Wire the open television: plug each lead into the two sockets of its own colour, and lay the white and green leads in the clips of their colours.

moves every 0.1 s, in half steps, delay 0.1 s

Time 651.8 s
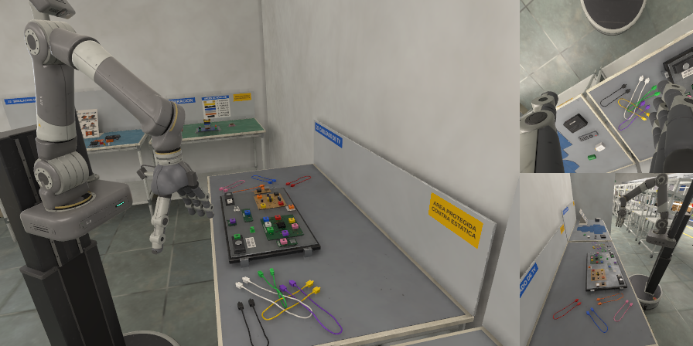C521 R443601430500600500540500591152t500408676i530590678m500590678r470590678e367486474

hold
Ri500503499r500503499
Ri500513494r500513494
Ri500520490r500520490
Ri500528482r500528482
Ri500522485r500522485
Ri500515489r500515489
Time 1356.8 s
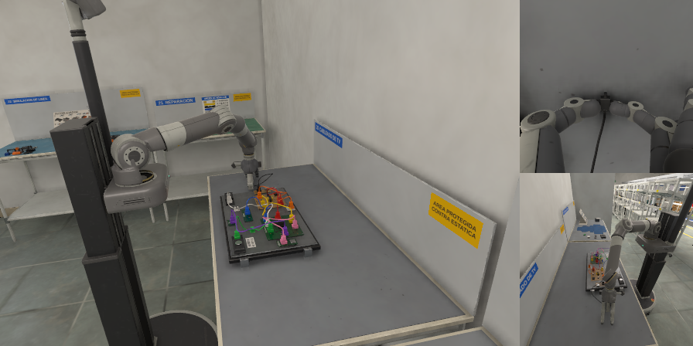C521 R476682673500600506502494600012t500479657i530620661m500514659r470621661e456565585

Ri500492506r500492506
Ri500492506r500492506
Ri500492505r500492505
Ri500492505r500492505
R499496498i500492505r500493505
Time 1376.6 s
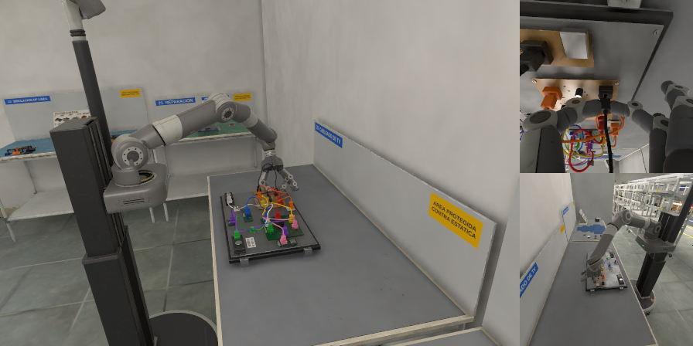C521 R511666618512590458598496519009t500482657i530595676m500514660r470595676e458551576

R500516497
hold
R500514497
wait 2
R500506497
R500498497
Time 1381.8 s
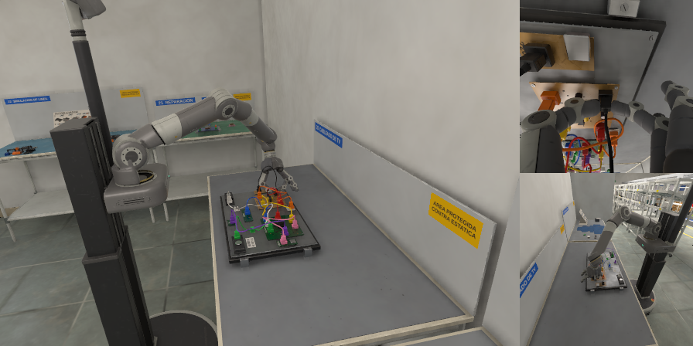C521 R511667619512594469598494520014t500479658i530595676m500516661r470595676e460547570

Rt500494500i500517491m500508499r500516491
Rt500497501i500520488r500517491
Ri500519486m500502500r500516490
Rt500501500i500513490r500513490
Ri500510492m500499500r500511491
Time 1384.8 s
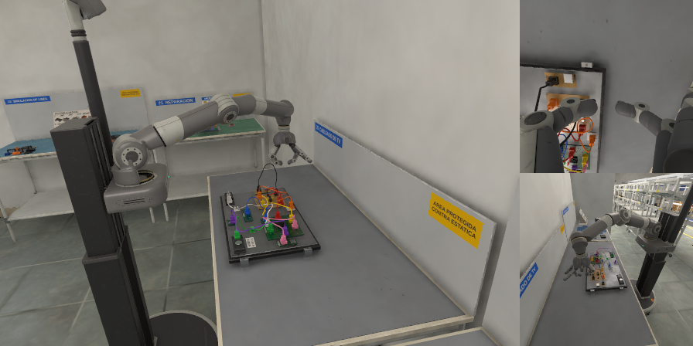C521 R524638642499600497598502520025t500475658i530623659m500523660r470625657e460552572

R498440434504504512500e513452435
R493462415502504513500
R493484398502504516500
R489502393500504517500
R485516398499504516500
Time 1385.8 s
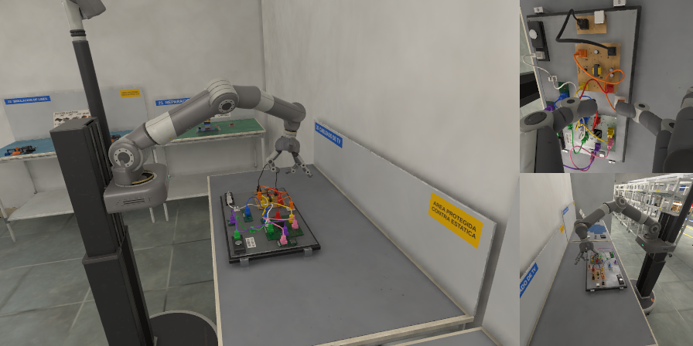C521 R518636598478597501597522513025t500475658i530623659m500523660r470625657e464535535

R488534471500502503500
R493520480
R496510491
hold
hold
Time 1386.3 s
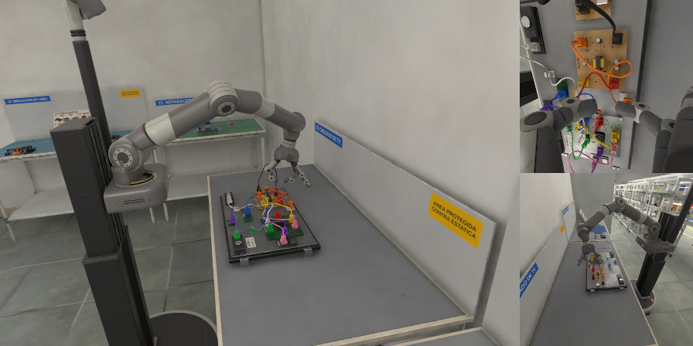C521 R515643592476597501596523512025t500475658i530623659m500523660r470625657e465536530

hold
Rt500483510i500503497r500501499
Rt500474512
Rt500482512
Rt500477509r500501499
Rt500471505
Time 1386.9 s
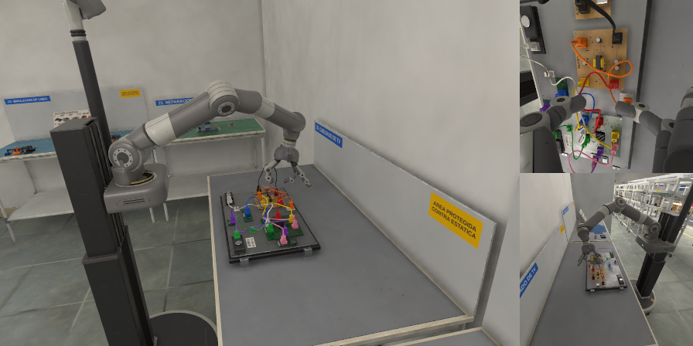C521 R515643592476597501596523512046t500455670i530623658m500523660r470626656e465536530

Rt500470503
Rt500470500
Rt500473498
Rt500478496
Rt500485496
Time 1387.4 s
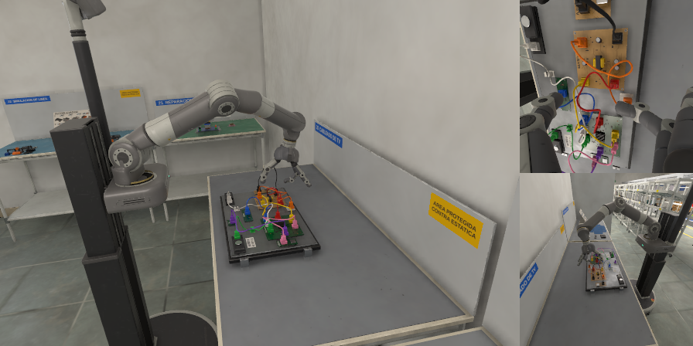C521 R515643592476597501596523512087t500414674i530623658m500523660r470626655e465536530

Rt500491497
Rt500494498
R500504500t500494498
R497522500499504506500t500494498
R496542501499510508500t500494498
R494554502499512508500t500494497
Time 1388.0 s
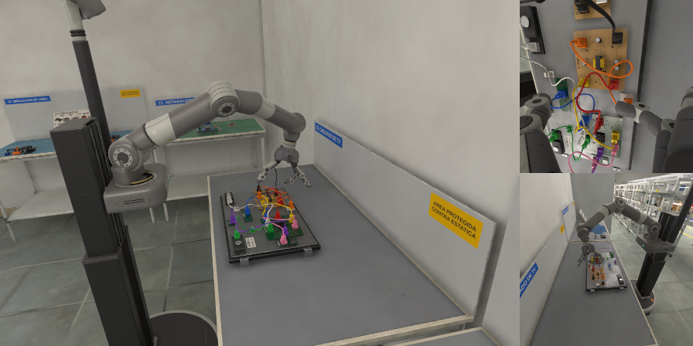C521 R515645592475597501596525511102t500398669i530623658m500523660r470626655e466537531

R493552500498512507500t500493497
R492544499498508504500t500493496
R492534499t500493496
R494522499t500493495e506514491
R496514498e506512491
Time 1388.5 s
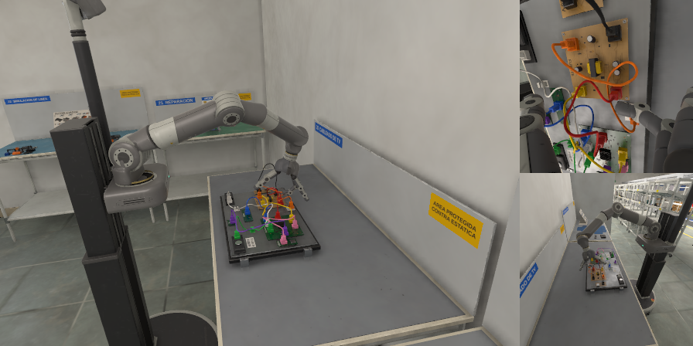C521 R513658592469595502595531503111t500389665i530623658m500523660r470626655e469546532

R499506498t500497498e502504496
R500502500
hold
Rt500501500
hold
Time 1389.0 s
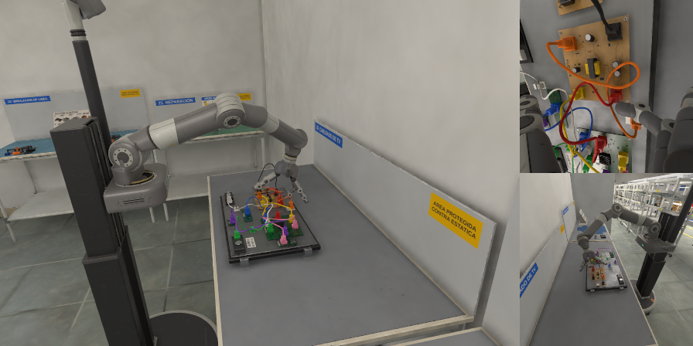C521 R513660592470595502595530503116t500384661i530623658m500523660r470626655e470547531

R496504501t500501500
R493508500t500501500
R494512499
R497512500
R498512501
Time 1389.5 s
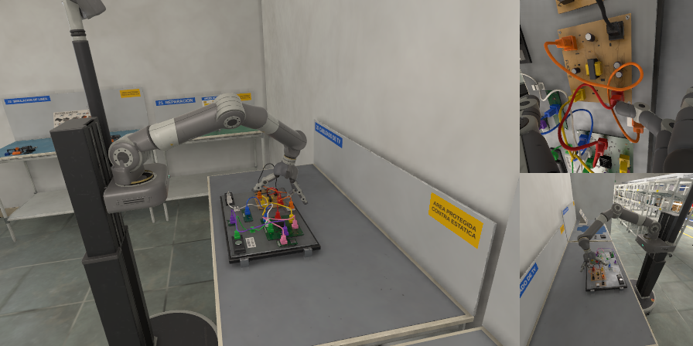C521 R512662592470595502595530503114t500386662i530623658m500523660r470626655e470547531

R497512500t500500501
R497512500
R496514501t500499500
hold
hold
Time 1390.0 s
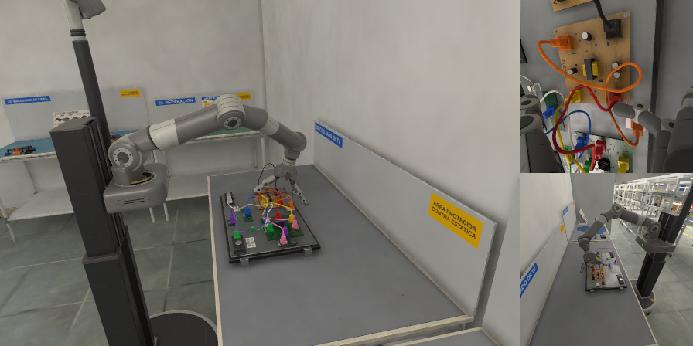C521 R512663592471596502596529503112t500385662i530623658m500520656r470626655e470548531

hold
R496512501
R496514501
R497516502
R497516502
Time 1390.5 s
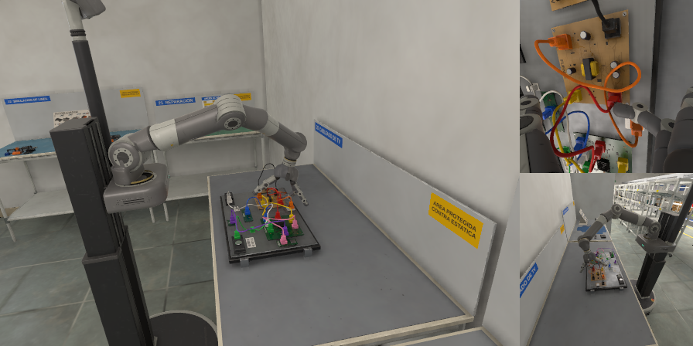C521 R512664592471596502596529503111t500385662i530623658m500519655r470626655e471549531

hold
hold
hold
R494498502
R494482502
R498476504
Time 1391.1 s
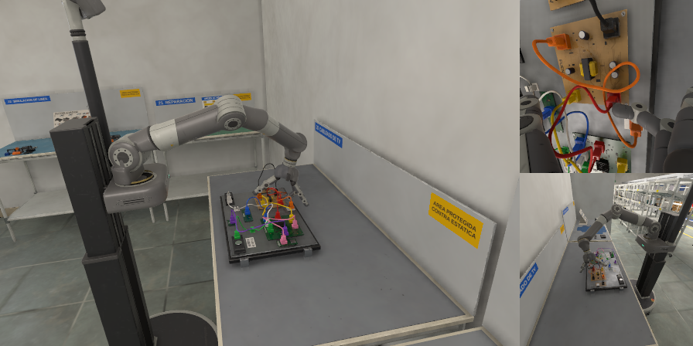C521 R512664592471596502596529503111t500385662i530623658m500519656r470626655e471549531

R505474504
R511466502501500502500
R514462502
R508474501
hold
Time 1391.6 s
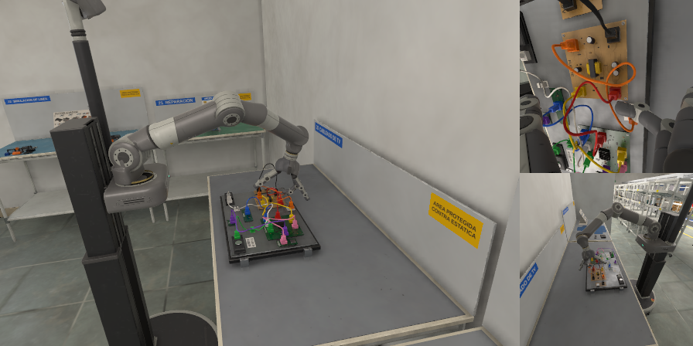C521 R514655593470595502595530503114t500385662i530623658m500523660r470626655e469545532

hold
hold
R502476499
R500450497499500498500
R495440486500498493500e480452477
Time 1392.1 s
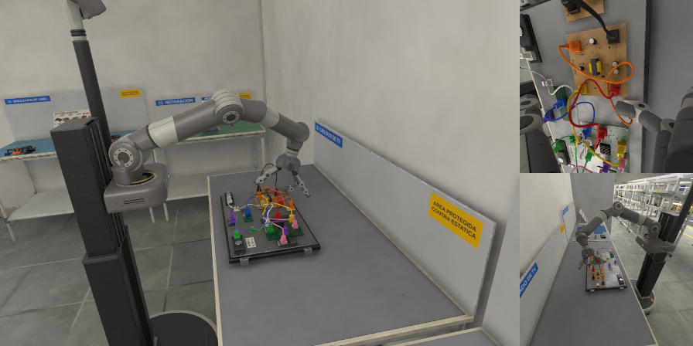C521 R515651593470595502595530503115t500385662i530623658m500523660r470626655e469544532

R485442471499496488500
R474452452498494481500
R464464439501494474500i500503497
R459474436499494473500
R463480438499492476500
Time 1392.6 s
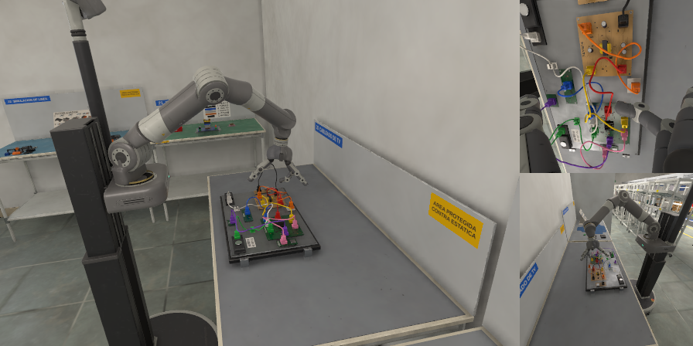C521 R509638581487599501599513507115t500385662i530623658m500523660r470626655e458524521

R473488455500494483500
R482494473499498488500
R490498487
R498500497500498500500
hold
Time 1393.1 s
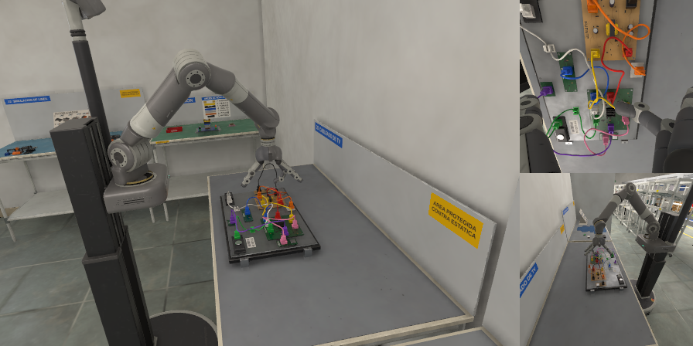C521 R503635572500600500599500511115t500385662i530623658m500523660r470626655e446510514

hold
Rt500517510m500491503
Rt500522512m500505505
Rt500536518m500518506
Rt500537514m500519506
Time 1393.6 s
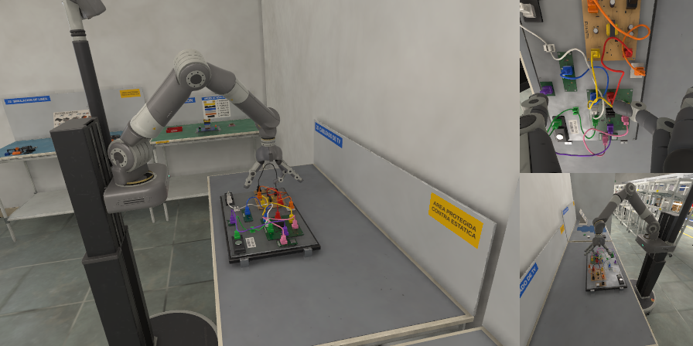C521 R503635572500600500599500511099t500399671i530623658m500522663r470626655e446511514

Rt500538511m500520505
Rt500540507m500520503
Rt500541503m500521502
Rt500535499m500521501
Rt500526496m500519500
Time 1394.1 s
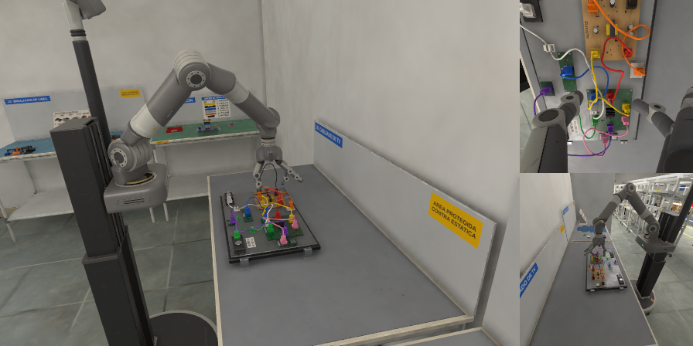C521 R503636572500600500599500511077t500454685i530623658m500554670r470626655e446511514

Rt500519495m500516500
Rt500515493m500512500
Rt500512494m500510501
R496502495500502497500m500508501
R489510478499504488500m500508501e482484489
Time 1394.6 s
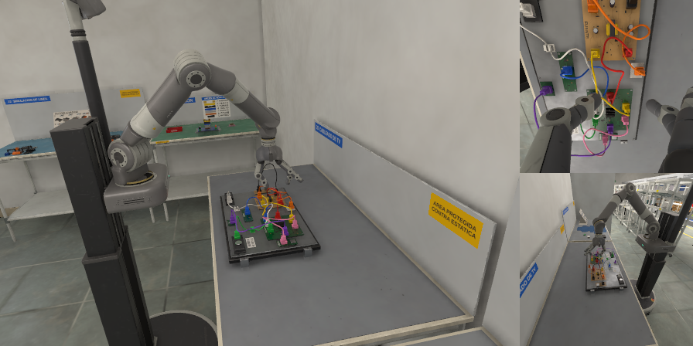C521 R503636572500600500599500511072t500481677i530623658m500576671r470626655e446511514

R479518459497504480500m500508500
R472524446498504474500m500508500
R471530445497506472500m500508500
R477532460497506480500m500508499
R486532475498504487500m500508499
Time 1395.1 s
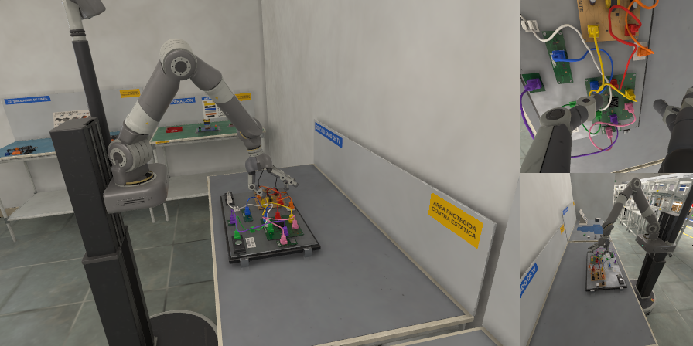C521 R497642560520598497598480506082t500483676i530623658m500589671r470626655e437502514

R495534484m500508499
R500532493500500497500m500508499
R502530496m500508498
R502528499m500508498
R502520499m500508497
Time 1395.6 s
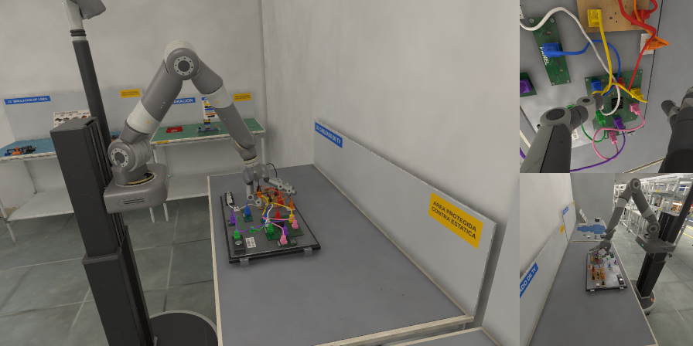C521 R497651557525597497597475505095t500483676i530623658m500601669r470626655e439503519

R502512499m500508497
R500506497m500508497
Rm500507496
R500500500m500507496
Rm500508495
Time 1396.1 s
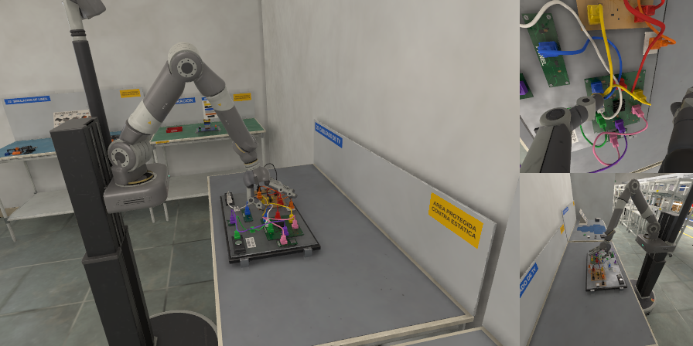C521 R497653557525597497597475505106t500484676i530623658m500613664r470626655e441505520

hold
R494508499m500506496
R490516500m500506496
R493518500m500506496
R499518498
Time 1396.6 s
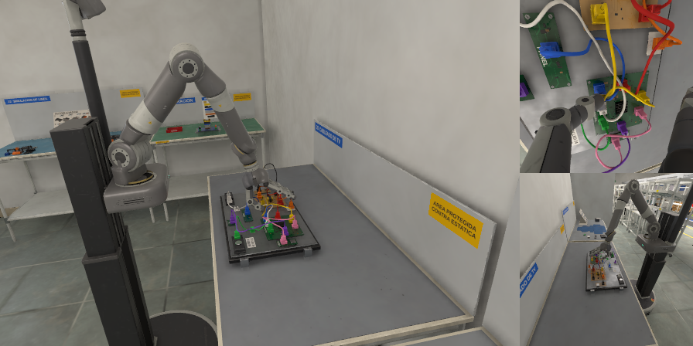C521 R496656557525597497597475505117t500484676i530623658m500624657r470626655e441505521

R502518499e514514499
R502516499
R500512500
R500510500t500501499
Rt500503497
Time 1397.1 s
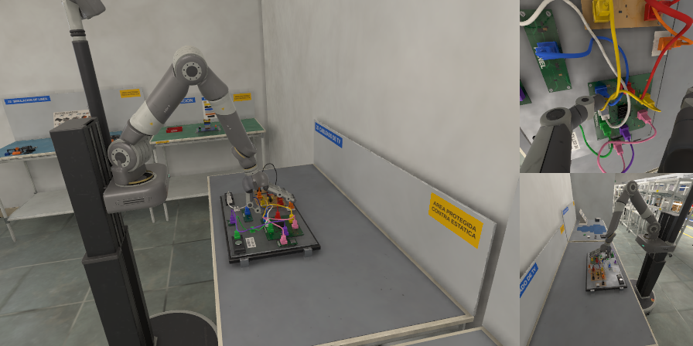C521 R496659557525597497597475505116t500486675i530623658m500625657r470626655e444507521

Rt500505495
Rt500505494
Rt500506494
Rt500505496
R500502500t500499503
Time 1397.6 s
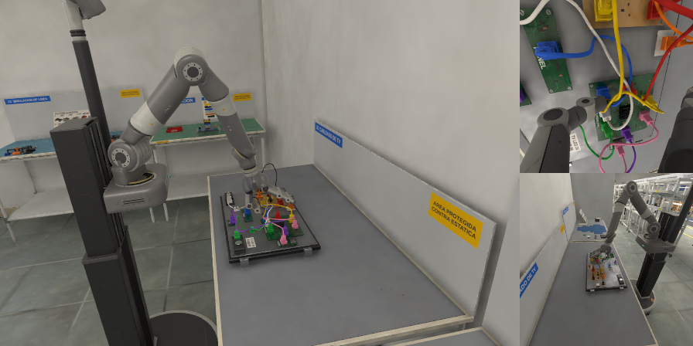C521 R495660556525597497597476505114t500488670i530623658m500625657r470626655e445508521

R497502500t500496506
R494506499t500493509
R494512499t500491509
Rt500489509
Rt500485508
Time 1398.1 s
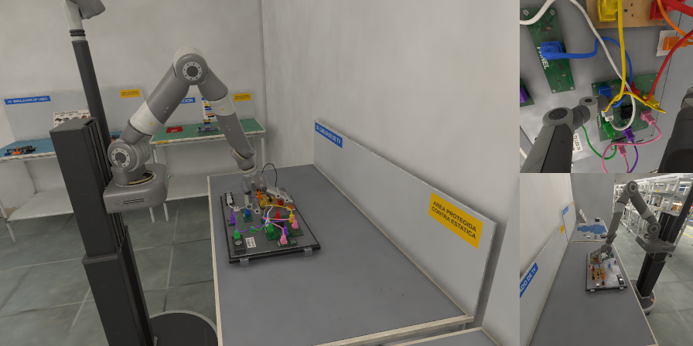C521 R494660556525597497597475505111t500491673i530623658m500625657r470626655e444508522

R502512499t500481507
Rt500478504
Rt500478501
Rt500498498
Rt500507498
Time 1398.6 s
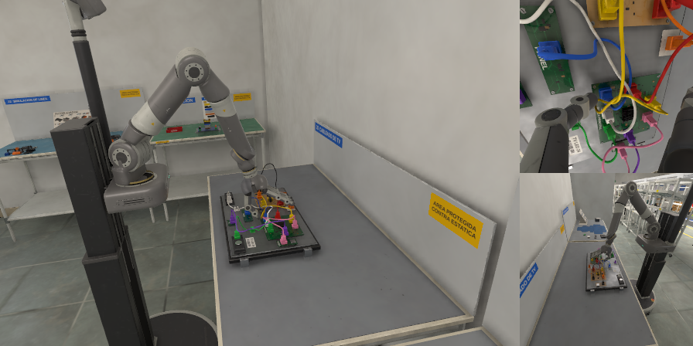C521 R494662556525597497597475505130t500472678i530623658m500625657r470626655e445508522

Rt500511499
Rt500509499
Rt500507498
Rt500505498
hold
hold
